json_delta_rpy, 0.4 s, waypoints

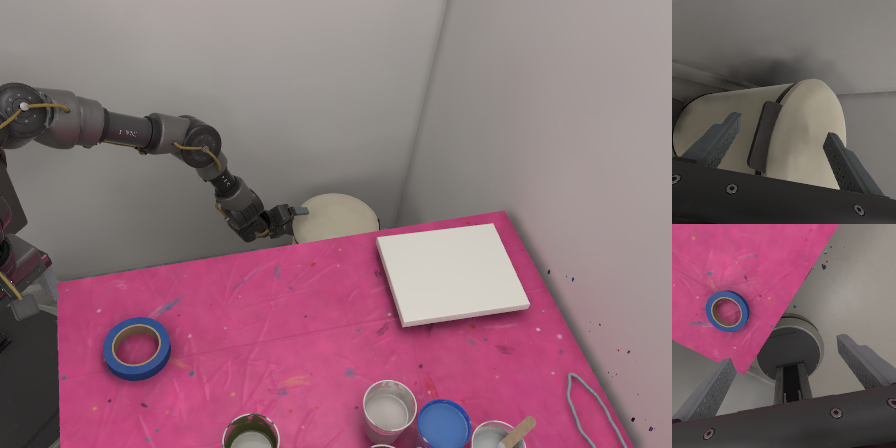R 450 -71 1047, 0 0 -100, 0 -100 0, 110. L 377 766 376, 18 79 -58, 58 40 71, 90. Camera 993 -306 1858, -26 58 -77, 86 50 8

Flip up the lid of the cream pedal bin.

{"right": {"position": {"x": 0.1, "y": 0.0, "z": 0.0}}, "left": {"position": {"x": 18.3, "y": 16.4, "z": 38.6}, "rotation": {"roll": -0.6, "pitch": -0.5, "yaw": -1.0}}}
